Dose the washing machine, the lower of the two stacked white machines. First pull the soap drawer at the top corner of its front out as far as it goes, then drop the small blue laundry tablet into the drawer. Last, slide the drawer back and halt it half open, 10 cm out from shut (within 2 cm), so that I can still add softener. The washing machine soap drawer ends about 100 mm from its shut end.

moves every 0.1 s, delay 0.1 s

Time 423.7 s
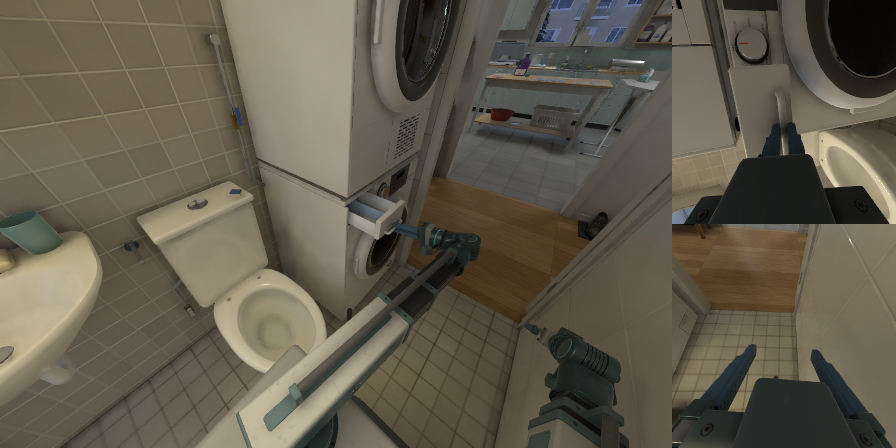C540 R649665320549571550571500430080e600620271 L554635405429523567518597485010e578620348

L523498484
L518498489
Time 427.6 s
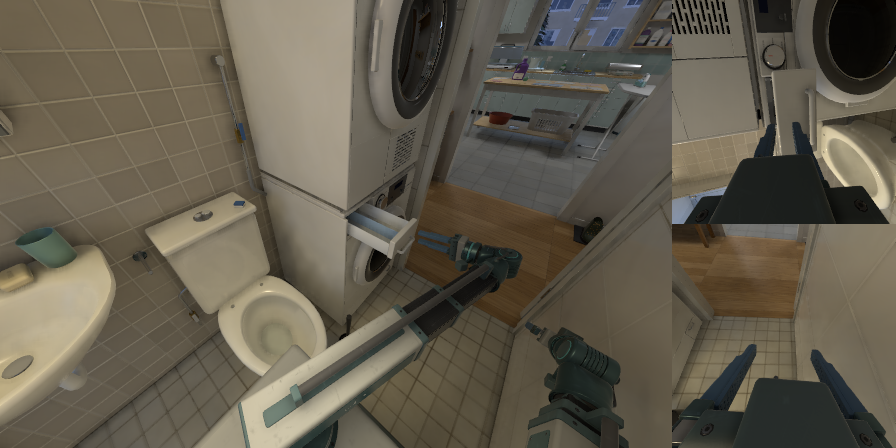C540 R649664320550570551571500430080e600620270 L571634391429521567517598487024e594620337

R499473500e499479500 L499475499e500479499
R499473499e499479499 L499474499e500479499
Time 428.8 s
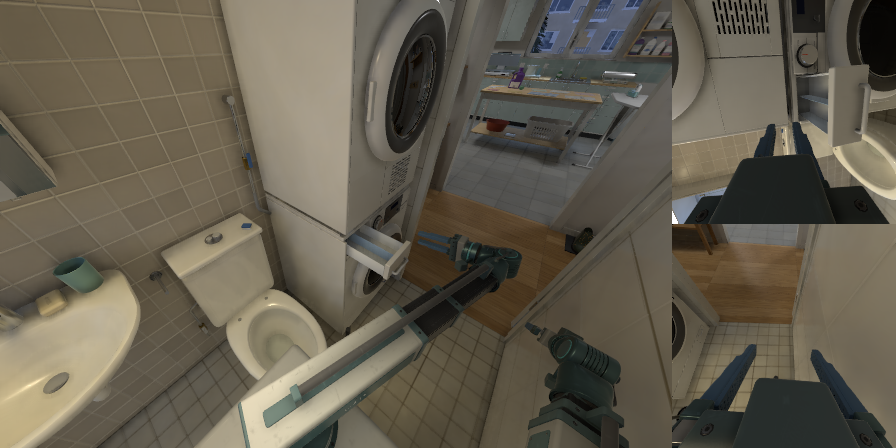C540 R649665320550571550571500430080e600620271 L571635391429523567518597486024e594620337

hold
hold
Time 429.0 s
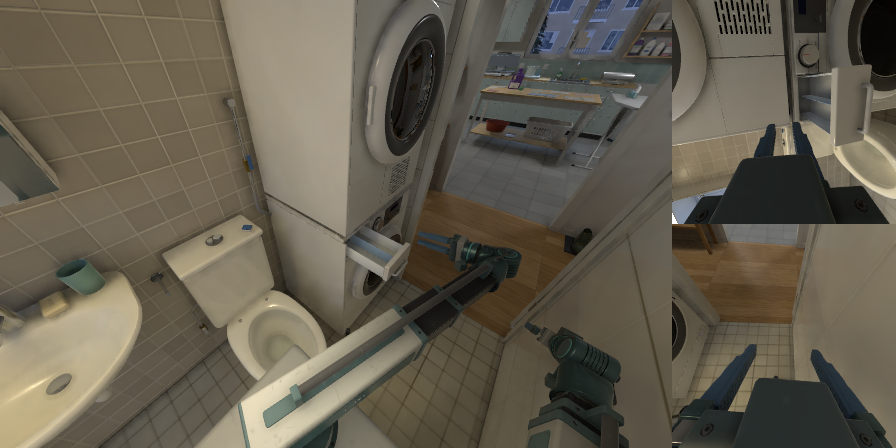C540 R649665320549571550571500430080e600620271 L571635391430523567518597485024e594620337

hold
L490500500501499498500
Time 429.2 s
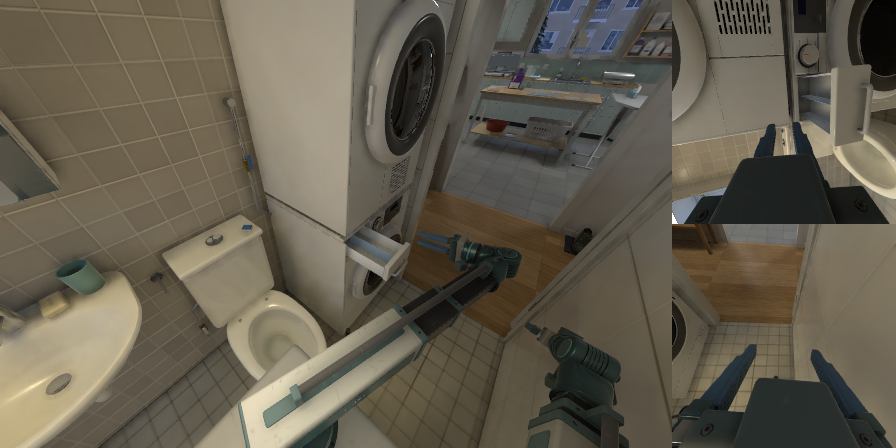C540 R649665320549571550571500430080e600620271 L571635391430523567518597485024e594620337

L479501501503497496500
L465502502505495493500
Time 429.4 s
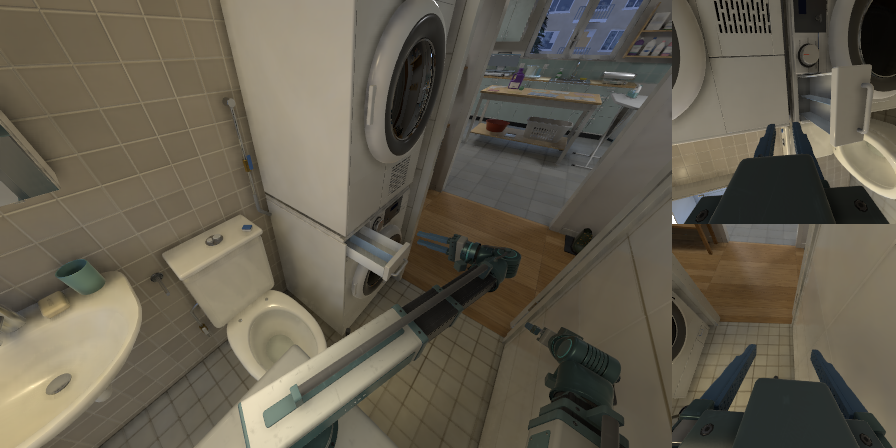C540 R649665320549571550571500430080e600620271 L570635391429523567519597486024e592620338

L455503503507493491500
L449504504508492490500
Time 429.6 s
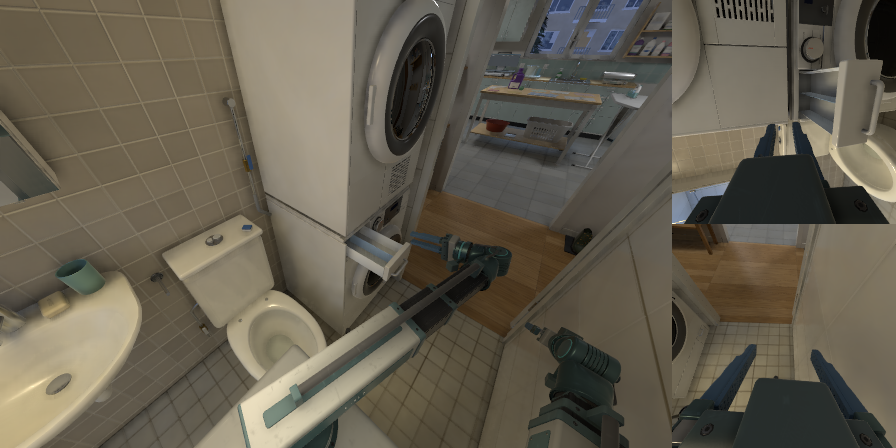C540 R649665320549571550571500430080e600620271 L563636392428524565524597490024e587620339

L447505504509492489500
L447505504509492489500
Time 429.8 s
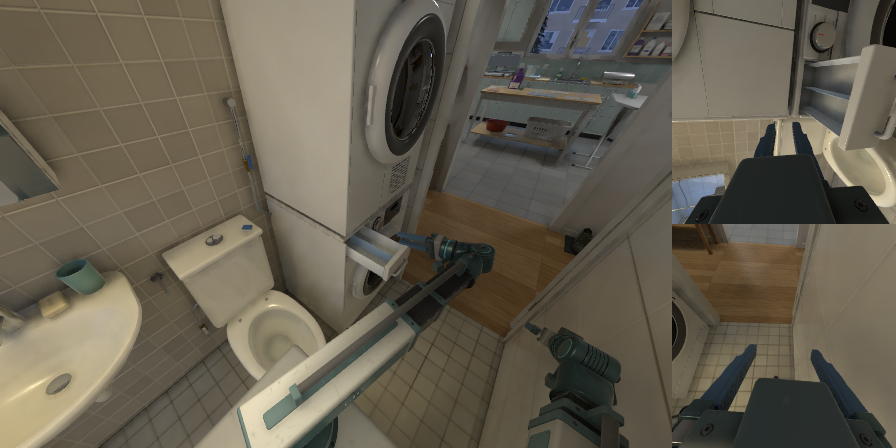C540 R649665320549571550571500430080e600620271 L552637393426526562532595498024e577620341

L448505504508492490500
L447505504508492490500
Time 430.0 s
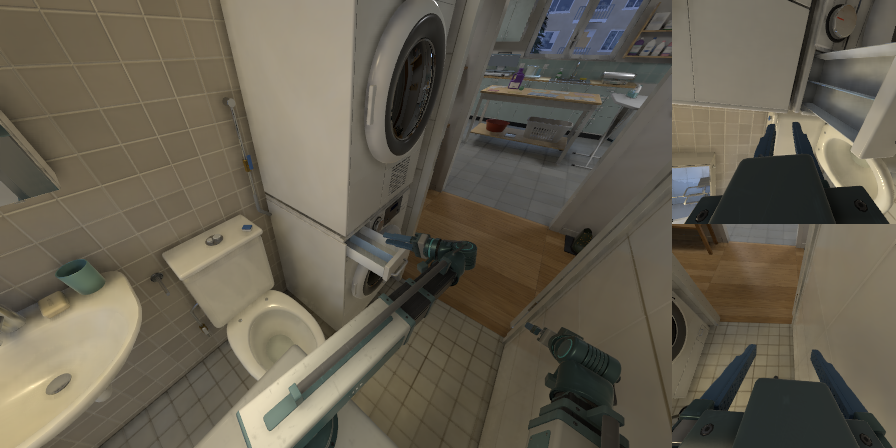C540 R649665320549571550571500430080e600620271 L540638394425528559540592506024e568620342

L448505503509492490500
L447505503509492490500
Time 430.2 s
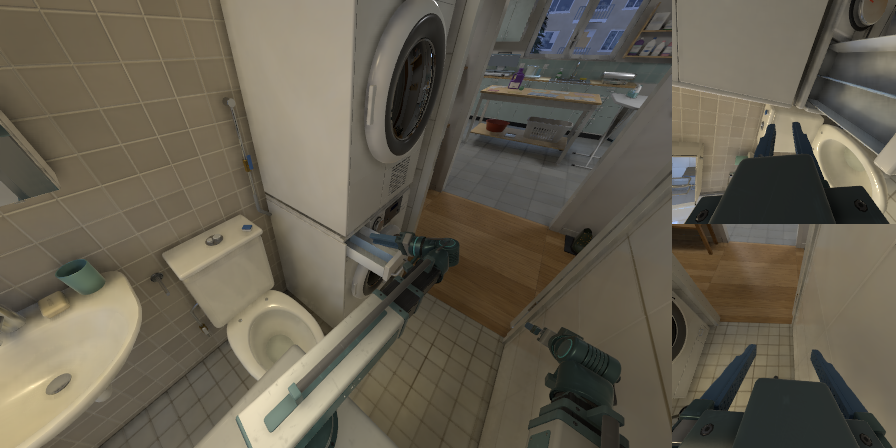C540 R649665320549571550571500430080e600620271 L529640395423531557546588515024e558620344

L448504504509492491500
L448504505509492491500
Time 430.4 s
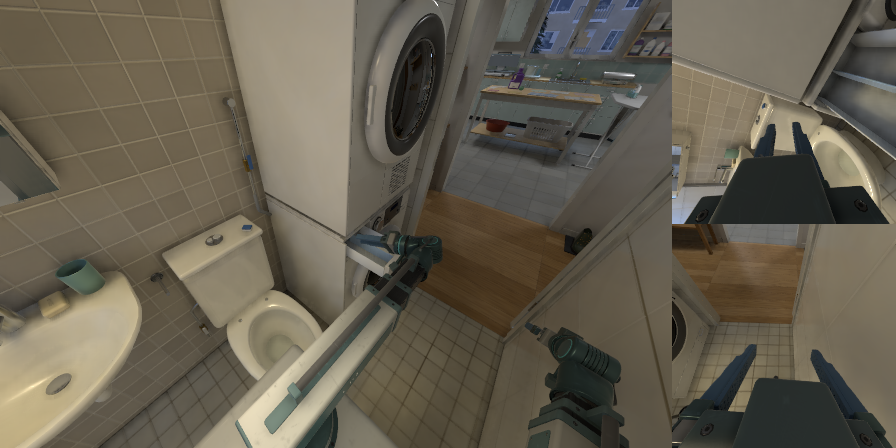C540 R649665320549571550571500430080e600620271 L520641396423532555550584521024e548620345

L448505505509492491500
L447505506510491490500
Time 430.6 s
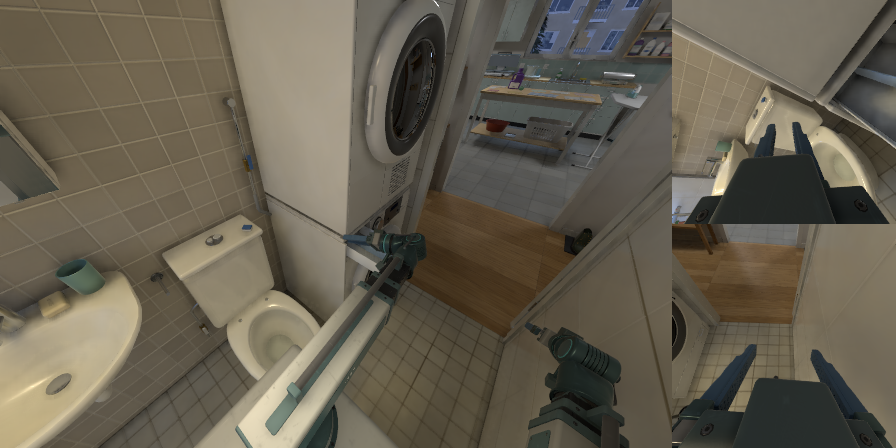C540 R649665320549571550571500430080e600620271 L506642398422535551555577532024e539620346

L448505507510491491500
L449505509510492491500
